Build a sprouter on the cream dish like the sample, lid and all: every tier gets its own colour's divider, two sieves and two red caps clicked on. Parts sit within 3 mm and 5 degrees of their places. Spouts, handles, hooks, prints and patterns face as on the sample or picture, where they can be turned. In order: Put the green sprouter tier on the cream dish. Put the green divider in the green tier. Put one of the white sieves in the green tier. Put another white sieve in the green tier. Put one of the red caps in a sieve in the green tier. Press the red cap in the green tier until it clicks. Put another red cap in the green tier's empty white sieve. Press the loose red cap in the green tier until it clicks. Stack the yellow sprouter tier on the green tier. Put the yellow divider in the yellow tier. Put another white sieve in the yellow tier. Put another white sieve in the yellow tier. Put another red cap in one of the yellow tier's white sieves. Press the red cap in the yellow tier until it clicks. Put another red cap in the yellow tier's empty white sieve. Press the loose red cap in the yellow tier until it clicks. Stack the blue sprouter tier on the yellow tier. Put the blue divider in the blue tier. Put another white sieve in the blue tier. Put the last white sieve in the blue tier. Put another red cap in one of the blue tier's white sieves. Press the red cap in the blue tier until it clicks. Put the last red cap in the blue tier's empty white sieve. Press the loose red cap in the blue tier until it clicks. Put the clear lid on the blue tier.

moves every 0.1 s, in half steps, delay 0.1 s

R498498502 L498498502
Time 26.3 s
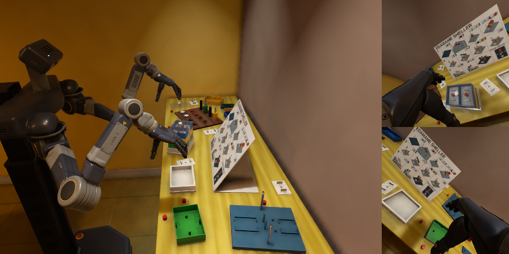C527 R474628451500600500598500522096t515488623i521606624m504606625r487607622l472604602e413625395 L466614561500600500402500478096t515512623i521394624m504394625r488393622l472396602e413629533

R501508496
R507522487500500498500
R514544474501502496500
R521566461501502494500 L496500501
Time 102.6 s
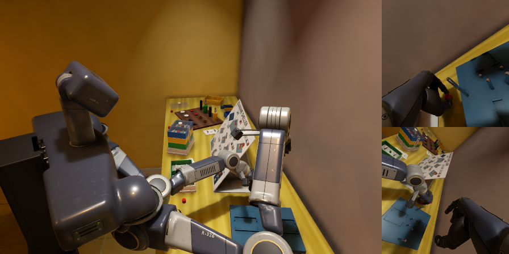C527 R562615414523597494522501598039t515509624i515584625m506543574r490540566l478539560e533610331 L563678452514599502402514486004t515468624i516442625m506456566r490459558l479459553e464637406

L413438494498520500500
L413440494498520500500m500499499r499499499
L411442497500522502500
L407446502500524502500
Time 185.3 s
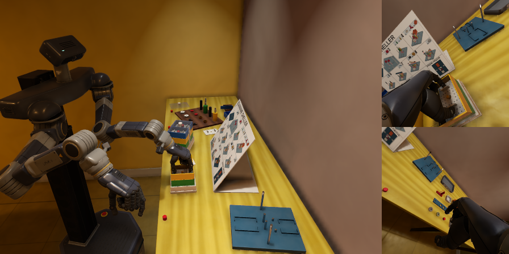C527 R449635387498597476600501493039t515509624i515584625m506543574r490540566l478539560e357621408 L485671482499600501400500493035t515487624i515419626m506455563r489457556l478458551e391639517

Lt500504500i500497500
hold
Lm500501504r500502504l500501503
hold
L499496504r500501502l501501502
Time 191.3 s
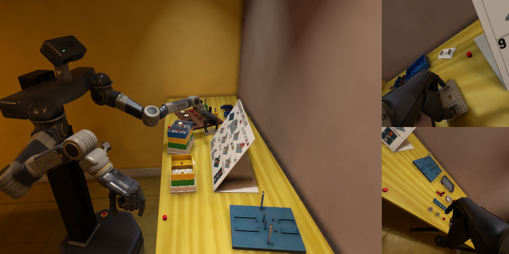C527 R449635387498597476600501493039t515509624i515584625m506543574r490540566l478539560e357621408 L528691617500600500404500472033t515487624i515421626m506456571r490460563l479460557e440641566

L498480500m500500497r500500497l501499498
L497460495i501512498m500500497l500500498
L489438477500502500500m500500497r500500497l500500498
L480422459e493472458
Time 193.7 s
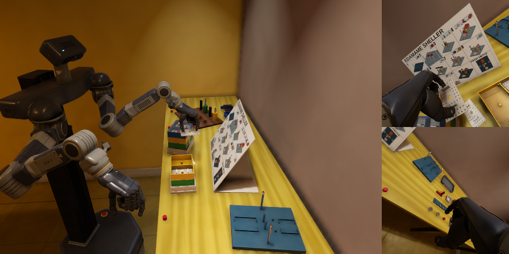C527 R449635387498597476600501493039t515509624i515584625m506543574r490540566l478539560e357621408 L492644524500600500401500489033t515486625i515421625m506455563r490458556l478459551e398632517

L463536414e457516491
L466546423498504502500e464522496
L475554445e473526500
L484554468500502500500
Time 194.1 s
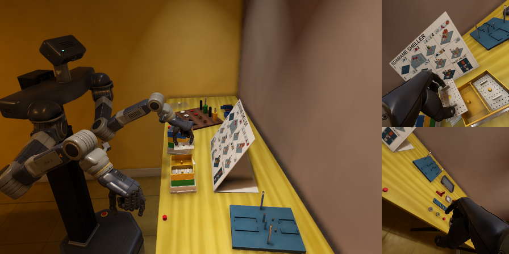C527 R449635386498597476600501493039t515509624i515584625m506543574r490540566l478539560e357621408 L486652507500600500400500492033t515486625i515421625m506455563r490458556l478459551e391635516

L493542486500502500500
L496526499
L499512504t502488499r499499500
hold
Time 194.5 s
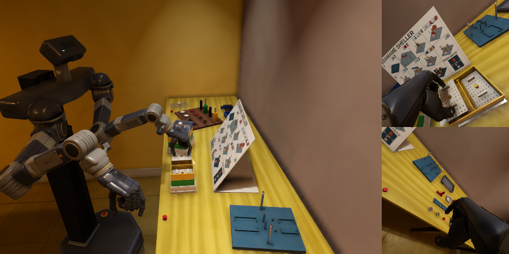C527 R450635387498597476600501493039t515509624i515584625m506543574r490540566l478539560e357621408 L484662502500600500400500493033t515486625i515421625m506455563r490458556l478459551e387641517

hold
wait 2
L497498503
hold
hold
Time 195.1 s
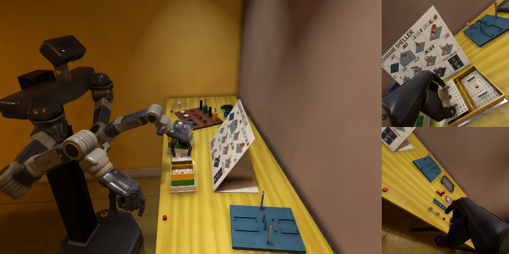C527 R449635387498597476600501493039t515509624i515584625m506543574r490540566l478539560e357621408 L484662502500600500400500493033t516486625i515421625m506455563r490457556l478459551e387641517

hold
L499502504500502500500t500487498
L499508506502504502500
L499518506
L497526503
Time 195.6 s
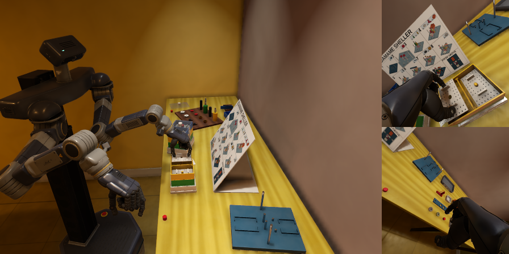C527 R449635387498597476600501493039t515509624i515584625m506543574r490540566l478539560e357621408 L484664502499600501400499495033t516486624i515421625m506455563r490457556l478459551e388642517

L498530502
L498528502
L498522502
L499516504
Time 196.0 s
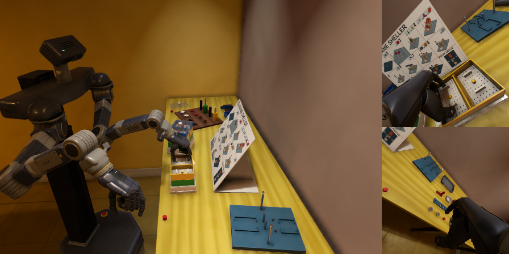C527 R449635387498597476600501493039t515509624i515584625m506543574r490540566l478539560e357621408 L484670502498600501400499494033t516486624i515421625m506455563r490457556l478459551e387645518

hold
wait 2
L498500502t500491499i501509499
L498502502t500497500i500503500
Lt500501500i500499500
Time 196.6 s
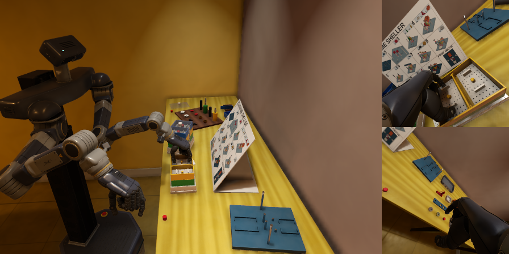C527 R449635387498597476600501493039t515509624i515584625m506543574r490540566l478539560e357621408 L484671502499600501400499494034t516487624i515420625m506455563r490457556l478459551e387646519

Lt500502500i500498500
Lt500503500i500497500
Lt500503500i500497500
Lm500500501
Lm500501502r500501502l500501501
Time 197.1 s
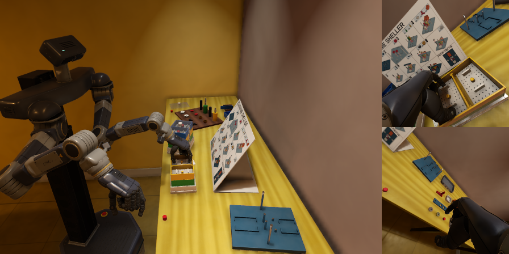C527 R449635387498597476600501493039t515509624i515584625m506543574r490540566l478539560e357621408 L484672502498600501400498495038t515489624i515418625m506455563r490457556l478459551e387646519

L499494504t500502500
L499484504i500498500
L497470503l500500501
L497460505500498500500m500500502r500500501l501500502e502476490
L493458515500496498500t500495500i500504500m500500510r500502508l501501507
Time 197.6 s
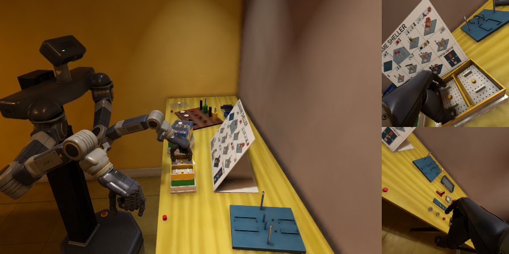C527 R449635387498597476600501493039t515509624i515584625m506543574r490540566l478539560e357621408 L484667503499600501400499494040t516491624i515416625m506456565r490458558l478459553e387643517

L477458538500490498500t500488500i500512500
L461460565500482498500i500512500
L452468582500478498500t500490500i500511500
L448474589500476498500t499493500i500505500e467512501
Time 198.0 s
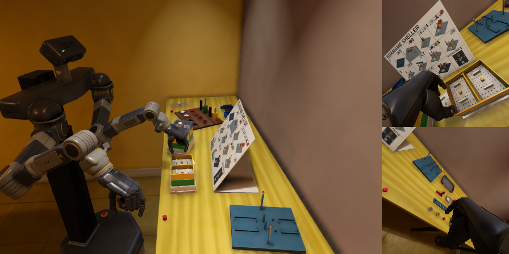C527 R449635386498597476600501493039t515509624i515584625m506543574r490540566l478539560e357621408 L478659512500600500401500484024t516481624i515427625m506456574r490460566l478461559e382644517

L448478591500476498500t500498500i500504500e469514503
L447480593501474496500t500497500e472514504
L449482593503474497500t500498499i500505499
L451484594502474498500t500498500i500501500
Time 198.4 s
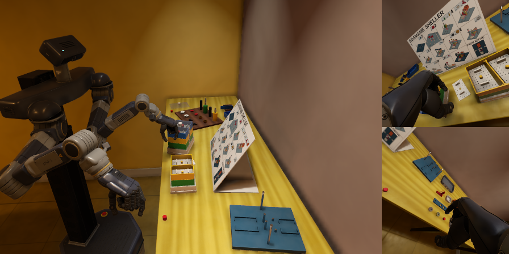C527 R449635387498597476600501493039t515509624i515584625m506543574r490540566l478539560e357621408 L466654532503600501406503466017t515476624i515431625m506456574r490460566l478461559e375647517

L456490597502474498500
L460496600502474498500
L466500601502474498500e503512507
L472506602503472497500e509512508
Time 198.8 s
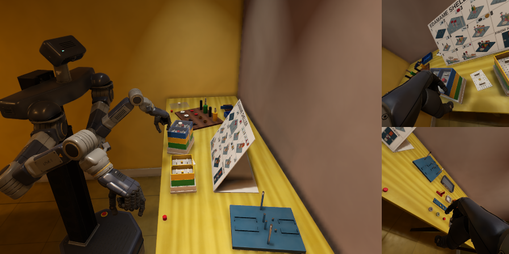C527 R449635387498597476600501493039t515509624i515584625m506543574r490540566l478539560e357621408 L457652552504600502414505448015t515475624i515432625m507456574r490460566l478461559e375650519

L478512602503472497500e518516510
L484518603502474498500e528518510
L490524602502474498500e534518513
L494528601503474497500e537520518
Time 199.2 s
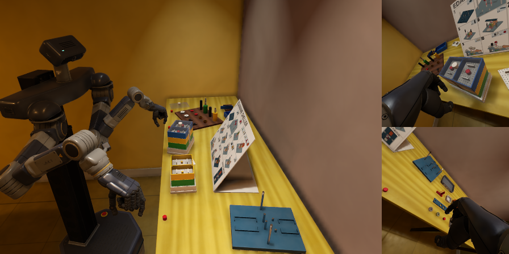C527 R449635387498597476600501493039t515509624i515584625m506543574r490540566l478539560e357621408 L453656575506600505427507432015t515475624i515432625m506456574r490460566l478461559e380654522

L501532598505476497500e540522521
L505536597504476499500e546520522
L508540596502476498500e547520527
L512542597503478497500e549520531
